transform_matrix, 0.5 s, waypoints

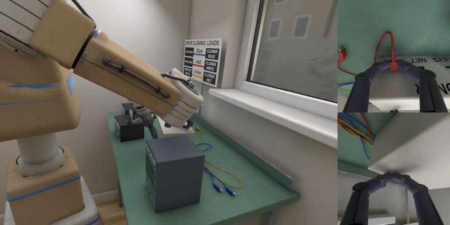R 538 -67 114, 60 19 -78, -31 95 -1, 0, tips 0 -10 144, 0 4 145. L 428 -8 47, 34 -16 -93, 44 90 0, 9, tips 0 13 145, 0 -13 146. Base. Camera 6 -649 446, 57 76 -33, 81 -59 4
right matrix: -0.737 -0.313 0.599 0.538 -0.248 0.950 0.191 -0.067 -0.629 -0.008 -0.777 0.114; gripper: 0.000; thumb: 0.000 -0.010 0.144; index: 0.000 0.004 0.145
left matrix: -0.834 0.437 0.337 0.428 0.406 0.899 -0.163 -0.008 -0.374 0.000 -0.927 0.047; gripper: 0.009; thumb: 0.000 0.013 0.145; index: 0.000 -0.013 0.146
base: 0.000 0.000 0.000

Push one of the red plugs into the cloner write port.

right matrix: -0.746 -0.322 0.583 0.538 -0.247 0.947 0.206 -0.067 -0.618 0.010 -0.786 0.129; gripper: 0.019; thumb: 0.000 -0.019 0.146; index: 0.000 0.018 0.146
left matrix: -0.837 0.437 0.330 0.422 0.405 0.899 -0.164 -0.006 -0.369 -0.003 -0.930 0.063; gripper: 0.016; thumb: 0.000 0.018 0.145; index: 0.000 -0.017 0.146
